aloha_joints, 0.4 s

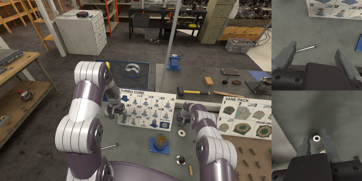R joints -1 79 20 37 0 44 1, 584 -180 911, 0 0 -100, 1 -100 0, 34. L joints 11 22 31 102 0 25 -12, 412 259 1094, 1 0 -100, 1 -100 0, 94. Torso joints 909. Base. Camera 22 23 1787, 67 19 -72, 28 -96 0
[0.200, 0.378, 0.546, 1.773, 0.008, 0.436, -0.202, 1.00, -0.017, 1.370, 0.350, 0.651, 0.002, 0.764, 0.010, 0.37, 0.909, 0.000, 0.000, 0.000]

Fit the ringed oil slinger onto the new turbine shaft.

[0.200, 0.378, 0.546, 1.773, 0.008, 0.436, -0.202, 1.00, -0.016, 1.429, 0.328, 0.613, 0.002, 0.762, 0.009, 0.37, 0.909, 0.000, 0.000, 0.000]
